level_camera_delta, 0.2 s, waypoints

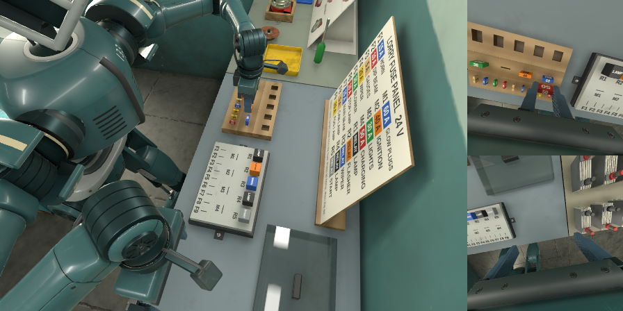R -110 474 109, 1 100 0, -21 0 -98, 110. L 37 629 624, 0 100 0, -23 0 -97, 28. Base. Camera 726, -1 82 57, 100 2 0

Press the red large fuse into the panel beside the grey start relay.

R500501500500500500500 L486503446499500500472 B500500500
